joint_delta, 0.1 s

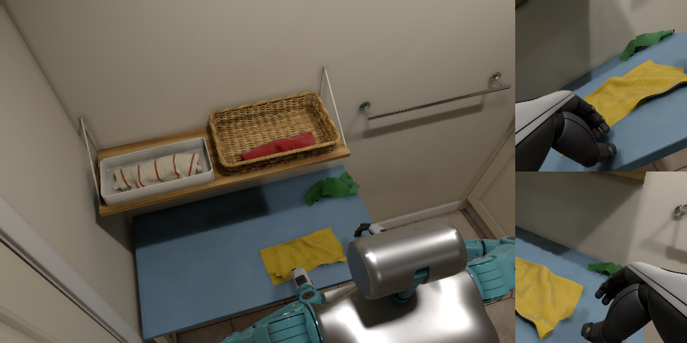R joints 28 61 -72 123 -16 -38 105, 395 -162 78, 20 44 -87, 97 2 24, 42, tips 15 19 125, 21 75 126, 4 75 125. L joints 18 34 -75 122 -24 -79 94, 329 83 25, 17 -18 -97, -98 -17 -14, 17, tips 15 -31 124, 21 -63 125, 4 -63 125. Torso joints 352. Base. Camera -164 346 1386, 60 -14 -79, -27 -96 -3

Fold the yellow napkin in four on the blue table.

R502501499500502500498499t500500500i500500500m500499500 L499501500501499500500500t500499500i500500500m500500500 B500500500
